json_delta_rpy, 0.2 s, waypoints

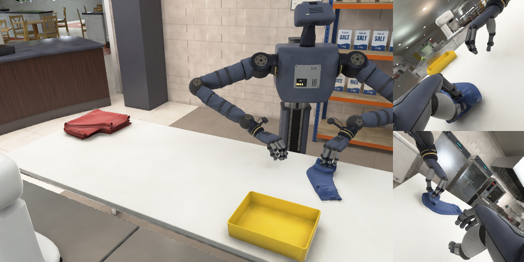R 410 -146 57, 31 35 -88, 59 65 47, 38, tips 15 20 124, 21 73 126, 4 73 125, -13 74 122, -28 76 109. L 420 50 37, 17 -25 -95, -66 69 -30, 4, tips 16 -36 125, 22 -55 127, 7 -54 127, -13 -48 122, -28 -49 109. Base. Camera 1762 -345 783, -91 -12 -41, -11 99 -4

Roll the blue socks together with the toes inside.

{"right": {"position": {"x": 0.6, "y": -0.4, "z": -0.2}, "thumb": {"thumb_x": 0.1, "thumb_y": 0.4, "thumb_z": 0.2}, "index": {"index_x": -0.1, "index_y": -0.9, "index_z": 0.2}, "middle": {"middle_x": 0.0, "middle_y": 0.1, "middle_z": 0.0}, "little": {"little_x": 0.0, "little_y": -0.3, "little_z": 0.0}}, "left": {"position": {"x": -1.2, "y": 0.7, "z": 3.5}, "rotation": {"roll": 2.6, "pitch": 5.0, "yaw": 1.6}, "grip": 0.00, "thumb": {"thumb_x": 5.1, "thumb_y": -43.3, "thumb_z": -25.3}, "index": {"index_x": -3.2, "index_y": 27.7, "index_z": -14.2}, "middle": {"middle_x": -1.7, "middle_y": 17.4, "middle_z": -9.3}, "ring": {"ring_x": 0.7, "ring_y": 0.9, "ring_z": -1.3}}}
